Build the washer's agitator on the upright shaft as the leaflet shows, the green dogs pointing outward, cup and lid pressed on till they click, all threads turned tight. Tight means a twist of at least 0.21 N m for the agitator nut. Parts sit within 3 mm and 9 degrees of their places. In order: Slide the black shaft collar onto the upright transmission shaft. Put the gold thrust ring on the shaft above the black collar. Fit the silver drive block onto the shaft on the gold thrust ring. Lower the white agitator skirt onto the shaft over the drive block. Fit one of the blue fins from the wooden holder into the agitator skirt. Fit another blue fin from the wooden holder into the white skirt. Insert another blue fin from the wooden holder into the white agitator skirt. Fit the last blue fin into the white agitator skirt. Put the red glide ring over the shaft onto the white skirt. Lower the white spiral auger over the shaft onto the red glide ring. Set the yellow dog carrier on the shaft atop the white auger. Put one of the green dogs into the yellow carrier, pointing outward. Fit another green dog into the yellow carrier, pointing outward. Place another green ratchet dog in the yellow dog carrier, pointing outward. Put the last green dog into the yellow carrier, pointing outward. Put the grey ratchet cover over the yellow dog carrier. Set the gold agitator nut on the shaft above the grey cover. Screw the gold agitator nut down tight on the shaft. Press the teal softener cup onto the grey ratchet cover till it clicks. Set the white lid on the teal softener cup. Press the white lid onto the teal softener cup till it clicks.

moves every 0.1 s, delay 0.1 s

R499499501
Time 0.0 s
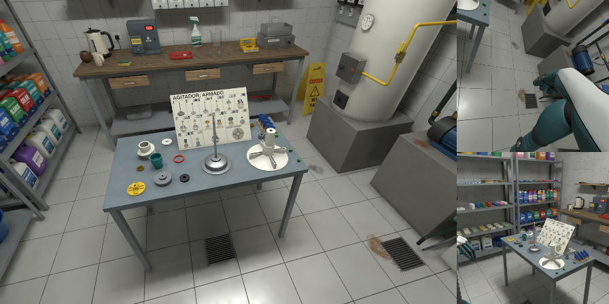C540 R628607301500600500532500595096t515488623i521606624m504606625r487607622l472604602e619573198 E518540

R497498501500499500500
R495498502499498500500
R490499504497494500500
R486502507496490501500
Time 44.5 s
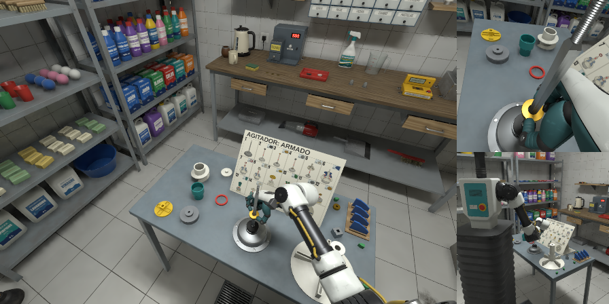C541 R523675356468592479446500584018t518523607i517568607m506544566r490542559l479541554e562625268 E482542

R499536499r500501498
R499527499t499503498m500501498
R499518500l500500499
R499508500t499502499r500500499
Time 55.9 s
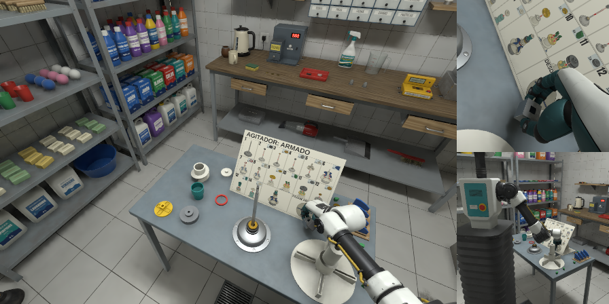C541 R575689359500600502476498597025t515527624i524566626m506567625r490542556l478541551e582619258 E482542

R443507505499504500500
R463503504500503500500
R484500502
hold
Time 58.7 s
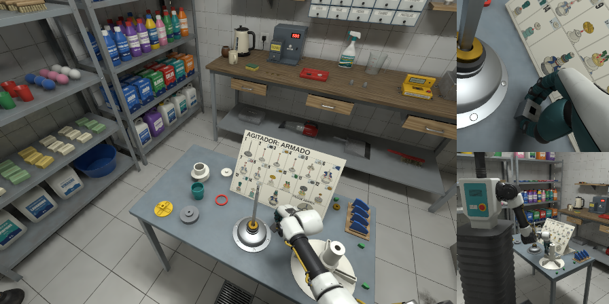C541 R554700362500600501481499598028t515525624i524567626m506568626r490542556l478541551e560628262 E482542

Ri500509500m500508500r501497503l500499504
Ri500505500m500504500r500499506l500499503
Rt500499500r500500504l501498503
Rr500499503l501498503
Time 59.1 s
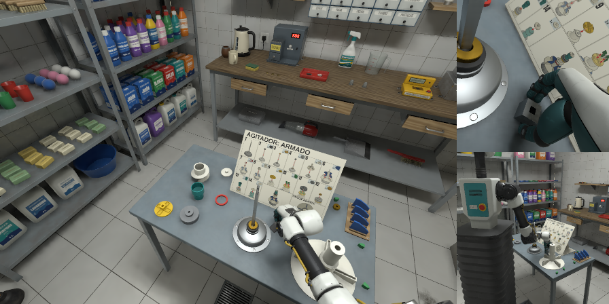C541 R554700362500600501481499598044t515517624i524577626m506577626r490540560l478540554e560628262 E482542

Rr500500502l501499503
Rr500500502
Rr500500502l500500502
Rr500500502
Rr500500502
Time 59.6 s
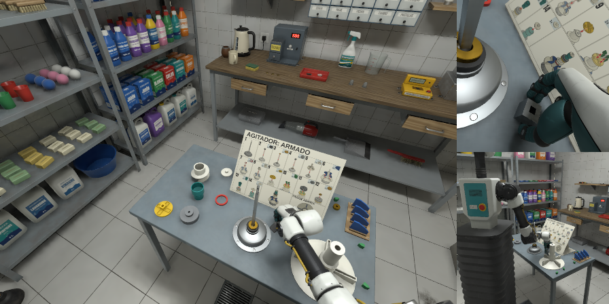C541 R554700362500600501481499598044t515517624i524577626m506576626r490540565l478538559e560628262 E482542

hold
R500496500
R502485500
R505473500
R509465500500500503500
R512466501498499507500
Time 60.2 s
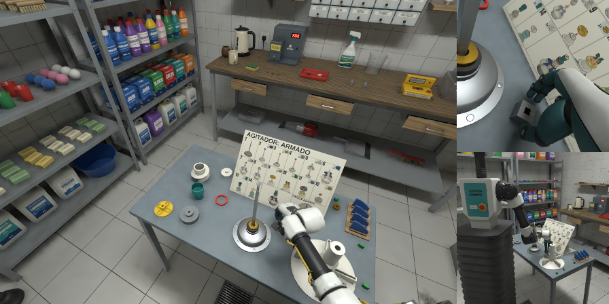C541 R555695362500600501481499598044t515517624i524577626m506576626r490540566l478538559e563627260 E482542

R514480501495498515500
R515494502493497521500
R516505502493498525500
R515508502494499525500
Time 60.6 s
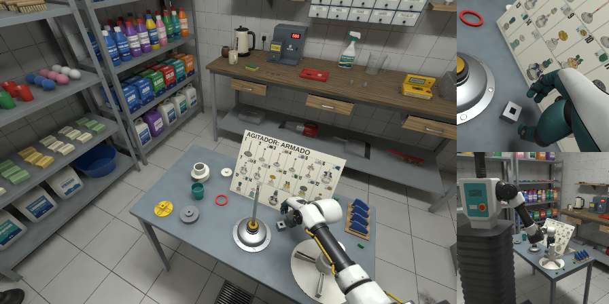C541 R559688362484599496479500598044t515517624i524577626m506576626r490540566l478538559e575622263 E482542

R511507500496500520500
hold
R500499499
hold
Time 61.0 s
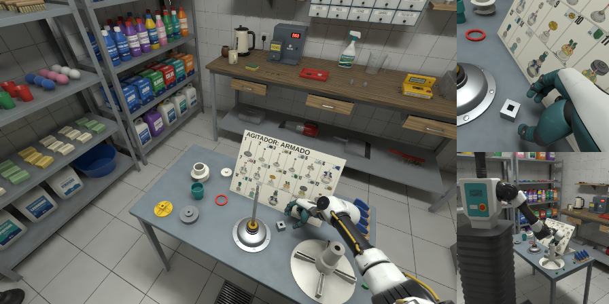C541 R563690362459591491478500598044t515517624i524577626m506576626r490540566l478538559e581616269 E482542

hold
R490507499500501500500
R483515499
R479520498
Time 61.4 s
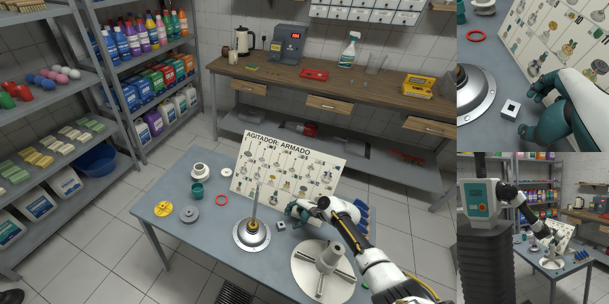C541 R562691362459591491478500598044t515517624i524577626m506576626r490540566l478538559e580617270 E482542

R482517499500501500500
R486514498
R489510498
R494505498500500500500
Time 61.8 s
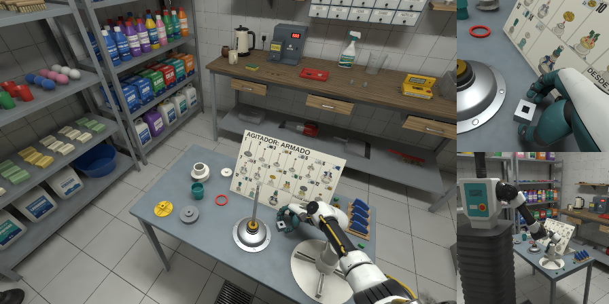C541 R555698362459591491479500598044t515517624i524577626m506576626r490540566l478538559e573620271 E482542

hold
hold
hold
Rt500512500i500486500m500488500
hold
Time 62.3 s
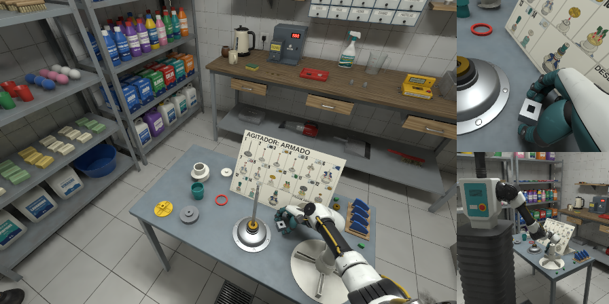C541 R554700362459591491479500598044t515517624i524577626m506576626r490540566l478538559e572621271 E482542

Rt500512500i499486499m500487500
Rt500502500i499496499m500499499
R499499499t501508498i499495498m500497498r500501499l501501499
Rt502515495i499493497m500495497r500500497l501501498
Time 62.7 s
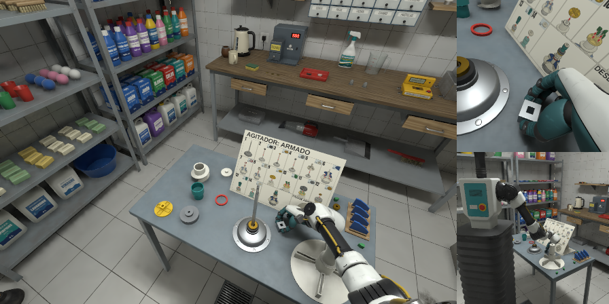C541 R554700362459591491479500598026t515524625i524565626m506566626r490540566l478538559e572620271 E482542

Rt502519494i499490497m500492497l501501497
Rt501517495r500500497
Rt501518495i498489497m499491497r500500497l500500498
Rr500500497l500500498
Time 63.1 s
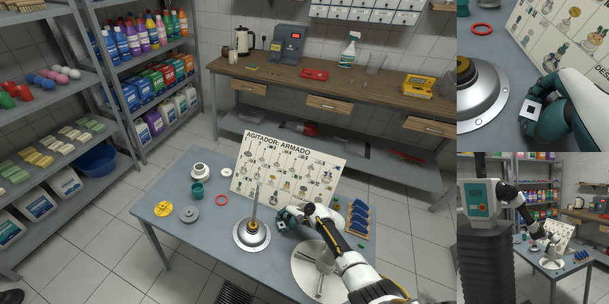C541 R554700362459591491479500598025t515526624i524566626m507566625r490540563l479540557e572621271 E482542

Rr500500497l500500498
hold
Rm500492497r500501497l500501498
R500496499
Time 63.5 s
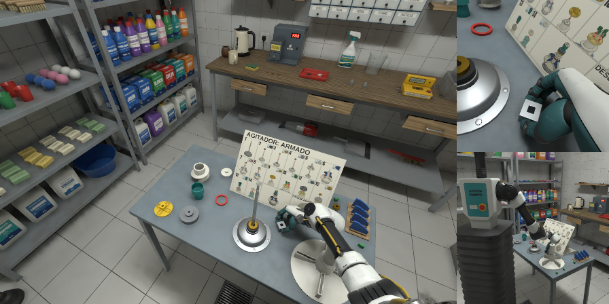C541 R554700362459591491479500598025t515526624i524566626m506566625r490540559l479540554e572621271 E482542

R500487500
R499474500500499500500r500501499l500501498
R495458502500496500500
R491447504499491500500
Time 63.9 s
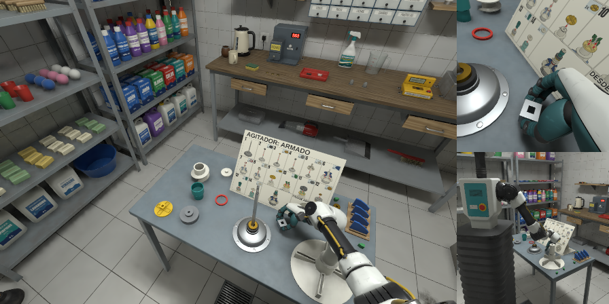C541 R554694362459591491479500598025t514526624i524566626m506566625r490541557l478541551e574620269 E482542

R487440508499486500500r499501499
R483438509499482500500
R480438510499479500500
R478438510499478500500
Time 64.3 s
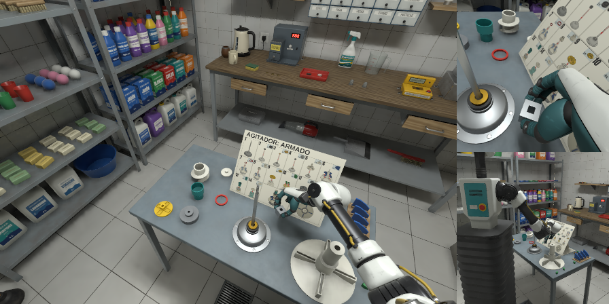C541 R549673364462591483461501592025t514526624i524565626m506566625r490542556l478542551e580616271 E482542

R478437509500478500500
R477437507500479500500
R478437506500479500500
R477437504501480500500
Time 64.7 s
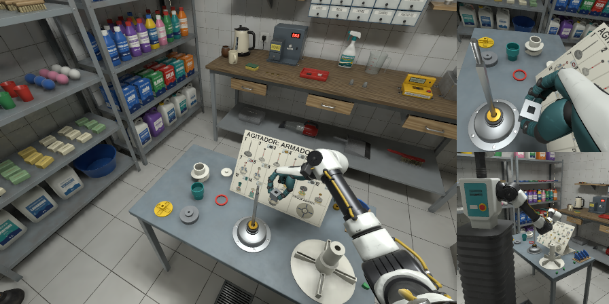C541 R541650367468591472437502578025t514526624i524565626m506566625r490542556l478542551e579611281 E482542

R476438501501480501500
R475441497501480501500
R474447493500481501500
R476455490499484501500
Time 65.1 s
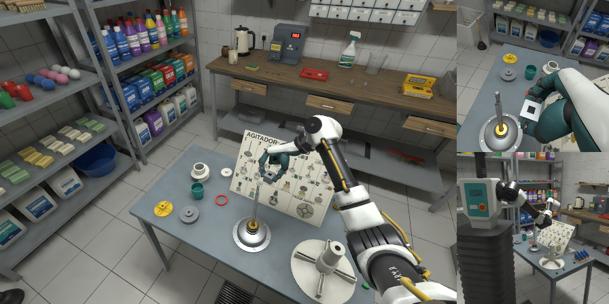C542 R533628367476591466419500558025t514526624i524565626m506566625r490542556l478542551e574606293 E482542

R484472491499490500500
hold
hold
hold
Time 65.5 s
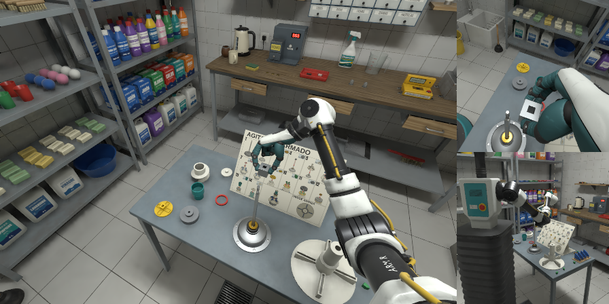C542 R528619365480591463412501548025t514526624i524565626m506566625r490542556l478542551e569604299 E482542

hold
R493499488
R488501478501501500500t503518495r500501499
R486504473502501500500
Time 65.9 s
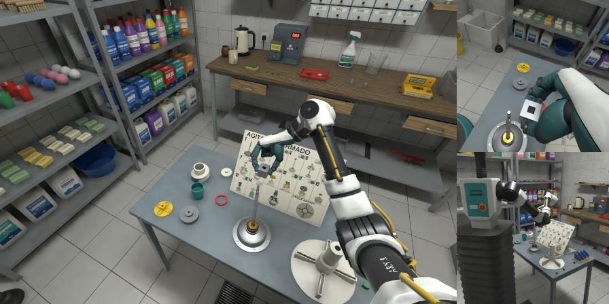C542 R527619363480591463412501548025t514526624i524565626m506566625r490542556l478542551e569604298 E482542

R489506478
R493507487
R497508494
R499507499
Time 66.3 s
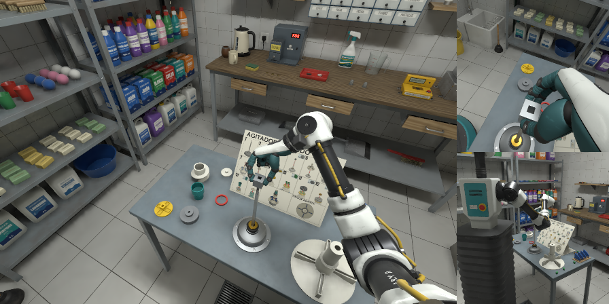C541 R523622356480591465413500549025t515526624i524566626m506566625r490543556l478542551e572609292 E482542

R499505500
R499502499
hold
R499498498
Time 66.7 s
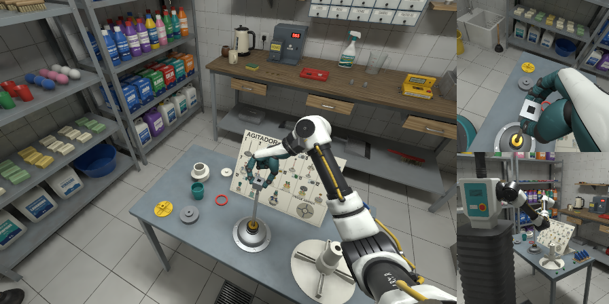C542 R523625356480591464413500549025t515526624i524566626m506566625r490543556l478542551e571610291 E482542

hold
hold
R499506499500500499500
R499514499
R499519499
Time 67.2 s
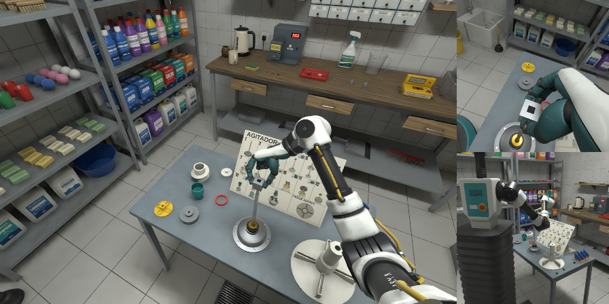C541 R523625356480591465413500549025t515526624i524566626m506566625r490543556l478542551e571610291 E482542

R499519499501499500500
R499521499
R499525499
R499533499
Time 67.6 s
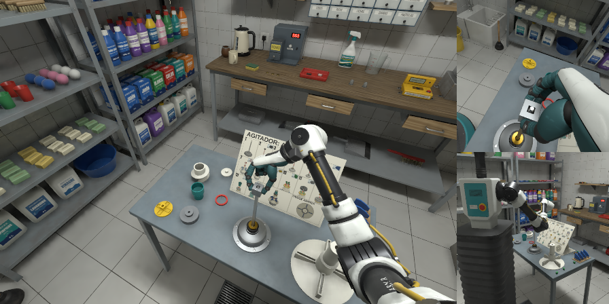C541 R523632356481592465413500548025t515526624i524566626m506566625r490543556l478542551e569612289 E482542

R499540498
R499544499
R500545499
R499545499
